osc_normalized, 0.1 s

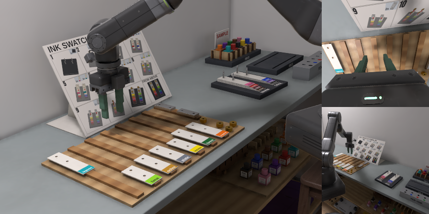R 470 498 93, 0 0 -100, 36 -93 0, 47. Base. Camera -626 911 566, 82 -43 -37, -48 -88 -4

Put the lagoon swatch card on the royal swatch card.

[-0.051, 0.147, 0.000, -0.005, 0.000, 0.004, 0.15, 0.000, 0.000, 0.000]
